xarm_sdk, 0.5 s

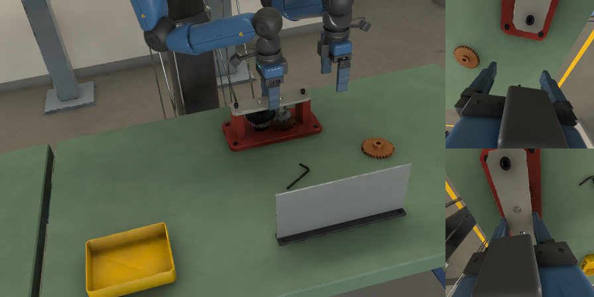R 378 7 106, 0 0 -100, 96 -30 0, 52. L 432 184 132, 0 0 -100, -96 30 0, 94. Base. Camera 1275 -585 807, -70 34 -63, 50 86 -10
right.set_servo_cartesian([378.4, 7.2, 105.7, 179.8, 0.0, 72.8])
right.set_gripper_position(468)
left.set_servo_cartesian([432.2, 183.9, 131.7, -179.9, 0.0, -107.2])
left.set_gripper_position(850)
base.move(0.0, 0.0, 0.0)

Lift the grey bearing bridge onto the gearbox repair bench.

right.set_servo_cartesian([378.3, 7.1, 118.6, 179.8, 0.0, 72.8])
right.set_gripper_position(372)
left.set_servo_cartesian([431.9, 183.4, 131.8, -179.9, 0.0, -107.1])
base.move(0.0, -0.1, 0.0)
